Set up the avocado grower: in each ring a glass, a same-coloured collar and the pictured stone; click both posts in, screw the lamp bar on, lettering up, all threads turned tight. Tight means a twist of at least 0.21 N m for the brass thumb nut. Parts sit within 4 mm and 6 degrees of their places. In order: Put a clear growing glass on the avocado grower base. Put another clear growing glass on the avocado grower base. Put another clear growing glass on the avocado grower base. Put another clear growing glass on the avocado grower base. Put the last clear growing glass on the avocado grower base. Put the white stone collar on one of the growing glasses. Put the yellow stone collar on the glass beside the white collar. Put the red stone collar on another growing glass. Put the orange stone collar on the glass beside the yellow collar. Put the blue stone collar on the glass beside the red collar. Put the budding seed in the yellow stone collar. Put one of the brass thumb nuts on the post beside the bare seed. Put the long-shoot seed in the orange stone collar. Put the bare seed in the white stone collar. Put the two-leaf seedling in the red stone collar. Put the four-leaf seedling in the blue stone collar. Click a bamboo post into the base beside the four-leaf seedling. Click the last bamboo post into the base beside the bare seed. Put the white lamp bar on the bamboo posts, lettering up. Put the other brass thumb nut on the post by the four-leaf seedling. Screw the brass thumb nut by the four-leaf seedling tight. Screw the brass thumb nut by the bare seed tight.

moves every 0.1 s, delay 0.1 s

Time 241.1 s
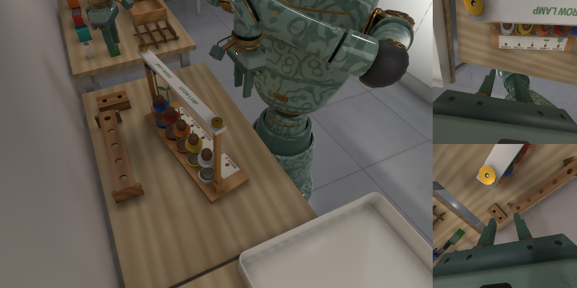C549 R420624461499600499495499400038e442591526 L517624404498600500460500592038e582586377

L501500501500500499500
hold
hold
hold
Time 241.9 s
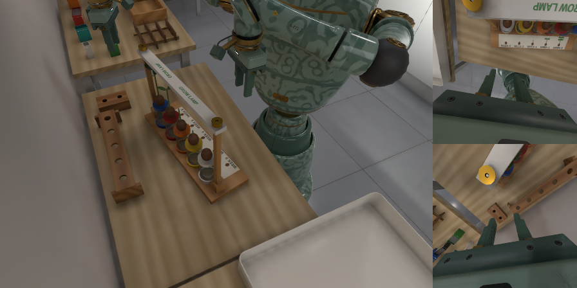C549 R420624461499600499495499400038e442591526 L517624405499600500460500592038e582586377

hold
hold
hold
hold
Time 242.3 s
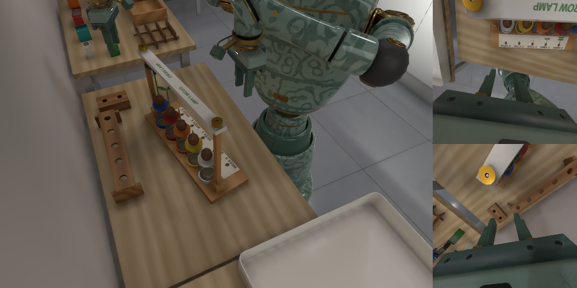C549 R420624461499600499495499400038e442591526 L517624405499600500460500592038e582586377

done
